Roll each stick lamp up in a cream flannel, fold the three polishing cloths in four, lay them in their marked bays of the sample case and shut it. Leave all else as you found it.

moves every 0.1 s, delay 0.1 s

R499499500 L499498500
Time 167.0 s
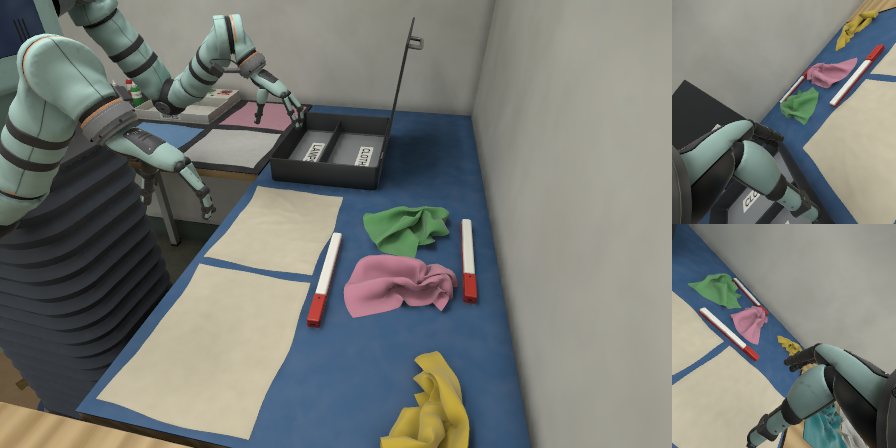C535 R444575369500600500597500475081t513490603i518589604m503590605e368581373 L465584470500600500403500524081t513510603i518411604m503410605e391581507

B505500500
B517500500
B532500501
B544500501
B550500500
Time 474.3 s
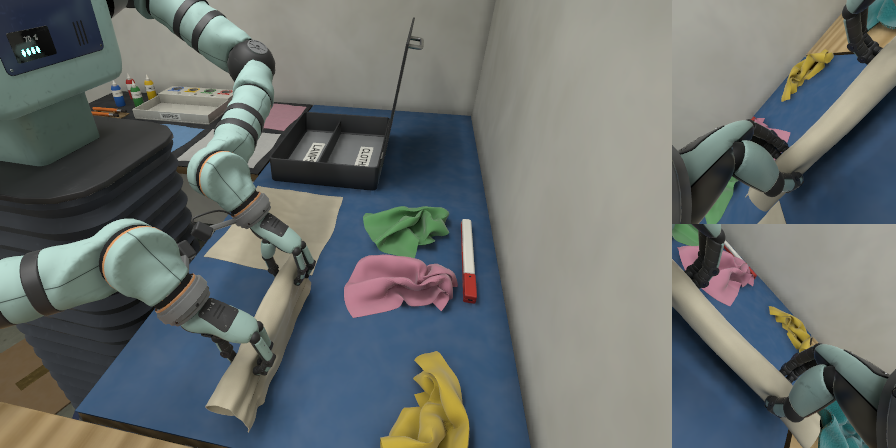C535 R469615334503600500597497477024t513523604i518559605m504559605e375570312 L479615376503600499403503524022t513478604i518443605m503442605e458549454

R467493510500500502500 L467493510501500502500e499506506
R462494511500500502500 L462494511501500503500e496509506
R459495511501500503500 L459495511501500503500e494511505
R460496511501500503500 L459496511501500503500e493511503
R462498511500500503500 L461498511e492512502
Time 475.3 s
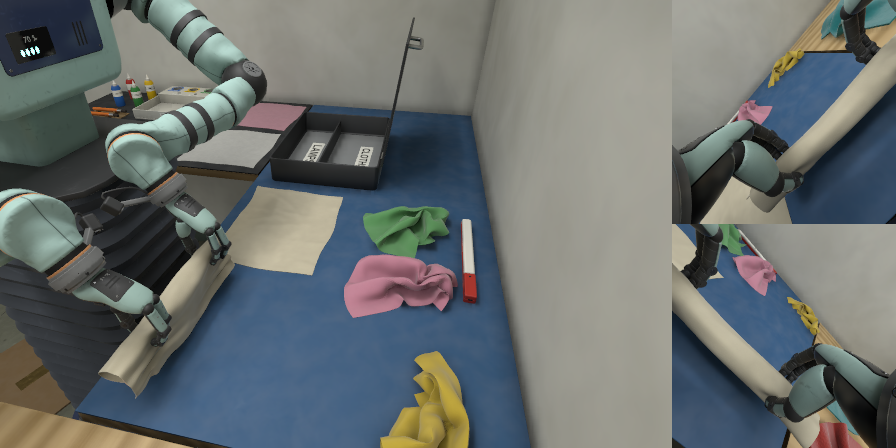C535 R431613344495600501597505477024t513523604i518559605m504559605e347566310 L441613386496600501403496524022t514478604i518443605m503443605e452559458

R479506507 L478506507500500501500e490510499
R486503504500500501500 L486504504500500501500e493507500
R494501502 L494501502e497503499
Le500500499
hold
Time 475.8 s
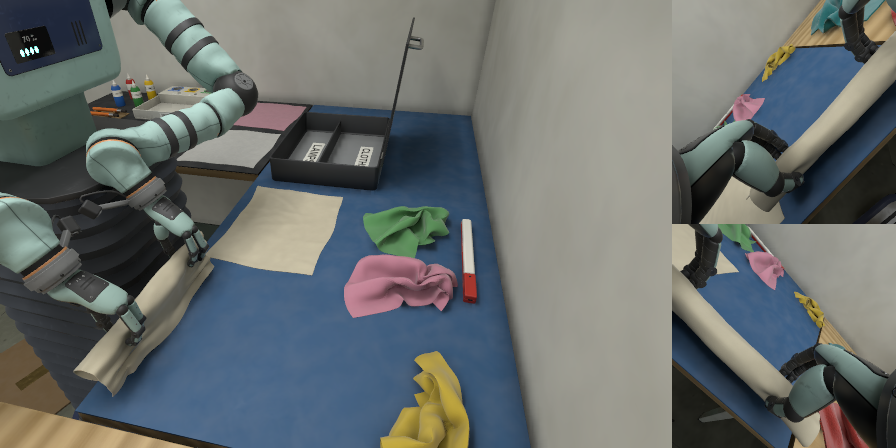C535 R422616346493600501597507477024t513523604i518559605m504559605e339565311 L431616388494600501403494523022t513478604i518443605m503443605e447564458

hold
hold
hold
hold
hold
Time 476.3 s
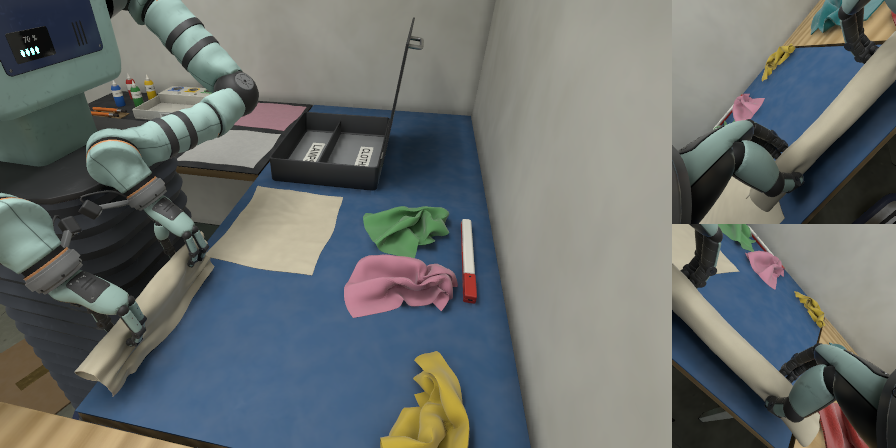C535 R422616346493600501597507477024t513523604i518559605m504559605e339565311 L431616388494600502403493524022t513478604i518443605m503443605e447564458

hold
hold
hold
hold
hold
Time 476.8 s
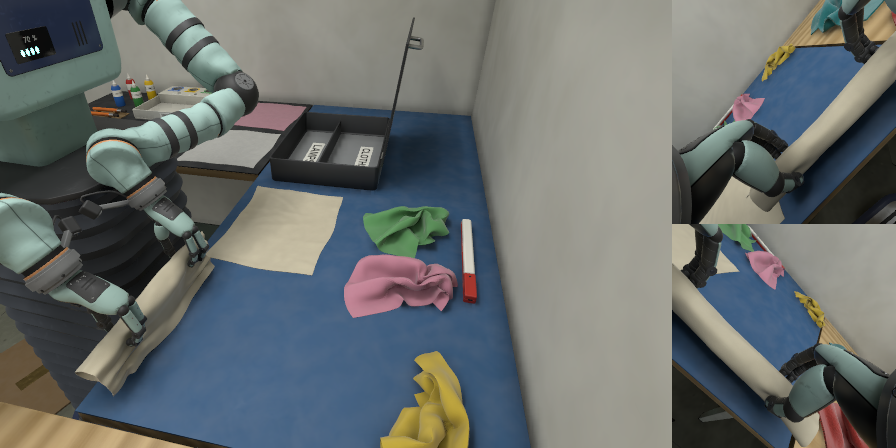C535 R422616346493600501597507477024t513523604i518559605m504559605e339565311 L431616388494600502403493524022t513478604i518443605m503443605e447564458

hold
hold
hold
hold
hold
hold
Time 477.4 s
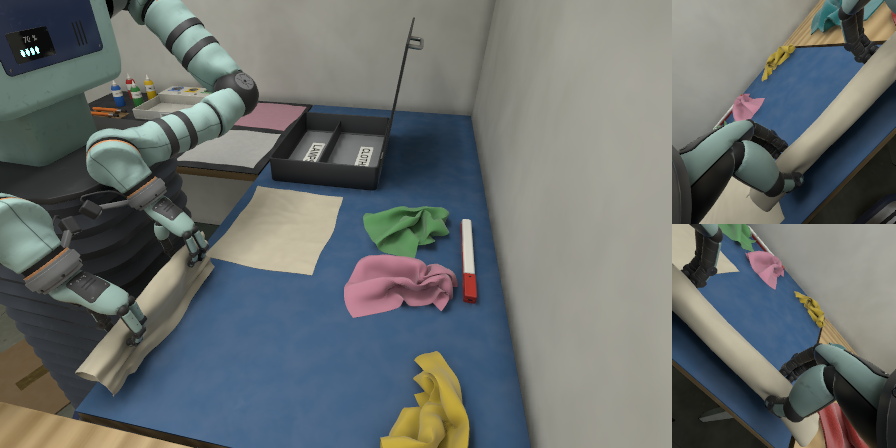C535 R422616346493600501597507477024t513523604i518559605m504559605e339565311 L431616388494600502403493524022t513478604i518443605m503443605e447564458

hold
hold
hold
hold
hold
